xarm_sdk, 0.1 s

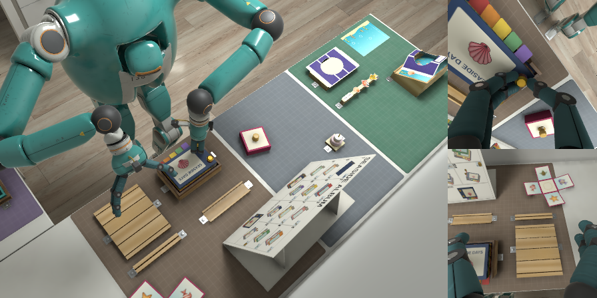R 489 -253 994, 63 -3 -77, -1 -100 3, 126, tips 0 -93 133, 12 92 135, -12 91 135. L 402 -2 878, -1 0 -100, -71 71 1, 12, tips 0 15 145, 12 -15 146, -12 -12 146. Base. Camera 914 -427 2016, -34 36 -87, 65 76 6
right.set_servo_cartesian([489.2, -253.3, 994.3, 177.8, -39.3, 0.6])
right.set_gripper_position(850)
right.move_thumb(0.0, -92.7, 133.4)
right.move_index(11.5, 91.9, 135.0)
right.move_middle(-11.5, 91.1, 135.3)
left.set_servo_cartesian([401.6, -2.3, 877.6, 179.6, -0.3, -134.9])
left.set_gripper_position(78)
left.move_thumb(0.0, 15.3, 145.0)
left.move_index(11.5, -14.5, 146.1)
left.move_middle(-11.5, -12.4, 145.7)
base.move(0.0, 0.0, 0.0)

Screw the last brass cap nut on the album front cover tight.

right.set_servo_cartesian([489.2, -253.4, 994.4, 177.8, -39.3, 0.6])
right.move_index(11.5, 91.8, 135.0)
right.move_middle(-11.5, 90.8, 135.2)
left.set_servo_cartesian([402.6, -2.6, 878.6, 179.6, -0.3, -161.4])
left.set_gripper_position(0)
left.move_thumb(0.0, 7.5, 141.8)
left.move_index(11.5, -8.6, 144.1)
left.move_middle(-11.5, -8.7, 143.9)
